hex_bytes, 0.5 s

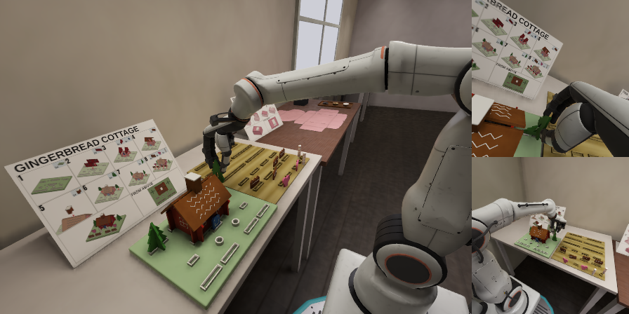R -77 355 639, -5 100 -1, -65 -3 76, 25, tips 22 42 177, 34 91 179, 9 86 178, -14 59 85, -31 57 77. Base. Camera 482, -2 46 89, 100 5 0

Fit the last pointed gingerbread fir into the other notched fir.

7F67F796381884C7E6ED58028327FD8008008008007F17FF7FE7F98127FF7FF808800800800
